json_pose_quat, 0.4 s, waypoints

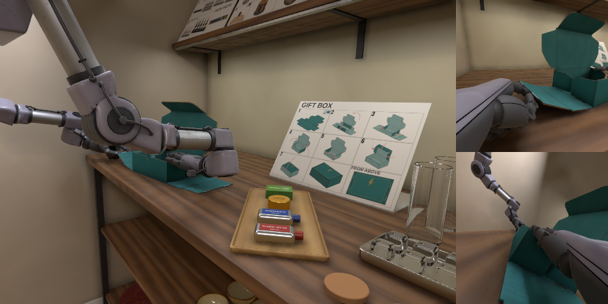R 456 -96 2, -2 61 -79, 17 78 60, 29, tips 55 104 74, 30 143 97, 5 153 102, -20 145 97, -44 123 84. L 436 300 10, 8 -68 -73, -95 17 -26, 0, tips 33 -78 95, 26 -110 121, 5 -41 64, -11 -38 58, -27 -36 54. Base. Camera -101 -837 266, 72 68 -18, 69 -73 1
{"right": {"position": [0.456, -0.096, 0.002], "rotation": [0.038, -0.080, -0.944, -0.319], "gripper": 0.029, "thumb": [0.055, 0.104, 0.074], "index": [0.030, 0.143, 0.097], "middle": [0.005, 0.153, 0.102], "ring": [-0.020, 0.145, 0.097], "little": [-0.044, 0.123, 0.084]}, "left": {"position": [0.436, 0.300, 0.010], "rotation": [0.185, 0.562, -0.741, 0.317], "gripper": 0.000, "thumb": [0.033, -0.078, 0.095], "index": [0.026, -0.110, 0.121], "middle": [0.005, -0.041, 0.064], "ring": [-0.011, -0.038, 0.058], "little": [-0.027, -0.036, 0.054]}, "base": [0.000, 0.000, 0.000]}

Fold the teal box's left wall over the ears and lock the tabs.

{"right": {"position": [0.446, -0.098, -0.018], "rotation": [0.064, -0.091, -0.946, -0.303], "gripper": 0.031, "thumb": [0.058, 0.103, 0.075], "middle": [0.005, 0.154, 0.102], "little": [-0.041, 0.109, 0.098]}, "left": {"position": [0.432, 0.258, 0.057], "rotation": [0.181, 0.552, -0.753, 0.309], "index": [0.026, -0.111, 0.121], "ring": [-0.011, -0.037, 0.058]}, "base": [0.000, 0.000, 0.001]}
